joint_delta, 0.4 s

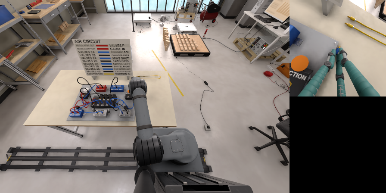R joints -96 86 77 70 60 -4 62, 655 246 15, 58 5 -81, 77 -38 52, 14. Torso joints 852. Base. Head 0 57. Camera 10 168 841, 54 0 -84, 0 -100 0

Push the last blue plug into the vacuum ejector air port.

R504498480518500502498486
